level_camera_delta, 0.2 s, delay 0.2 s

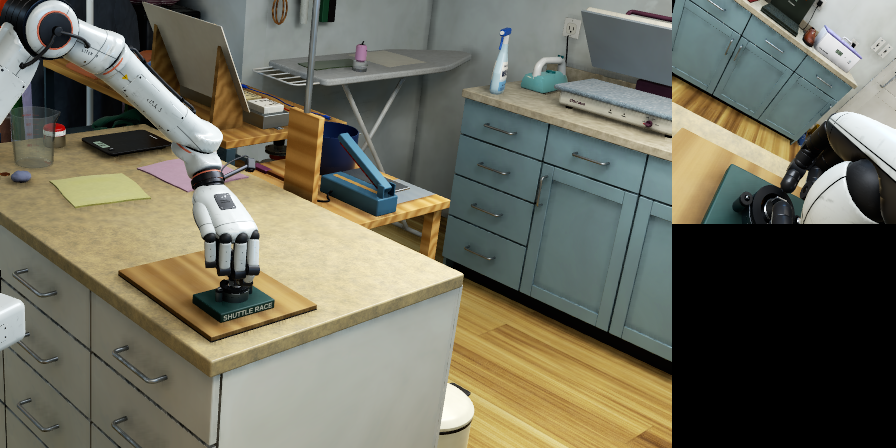R -122 796 1668, 5 100 -7, 54 -9 -84, 2, tips 24 50 154, 25 84 157, 9 61 105, -14 57 94, -31 57 82. Base. Camera 862, 3 36 93, 100 -10 0

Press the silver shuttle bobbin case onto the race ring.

R497453498502500495499t500500500i501499500m500501501r500500500l501499502 B500500500
